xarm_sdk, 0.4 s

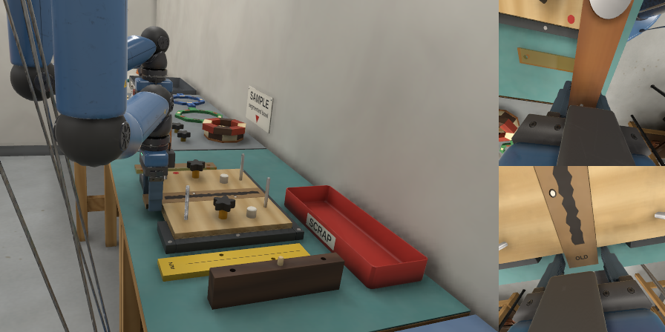R 264 25 904, 0 0 -100, -22 -98 0, 70. L 363 279 1009, 0 0 -100, -98 22 0, 40. Base. Camera -86 -838 1326, 55 77 -33, 83 -55 10
right.set_servo_cartesian([263.9, 24.7, 904.2, 180.0, 0.1, -12.7])
right.set_gripper_position(635)
left.set_servo_cartesian([362.9, 279.0, 1009.0, 179.9, 0.0, -102.7])
left.set_gripper_position(364)
base.move(0.0, 0.0, 0.0)

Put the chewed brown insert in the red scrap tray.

right.set_servo_cartesian([263.1, 23.6, 904.0, 180.0, 0.1, -12.2])
right.set_gripper_position(382)
left.set_servo_cartesian([362.7, 278.7, 1010.7, 180.0, 0.1, -102.6])
left.set_gripper_position(248)
base.move(0.2, 0.0, 0.0)
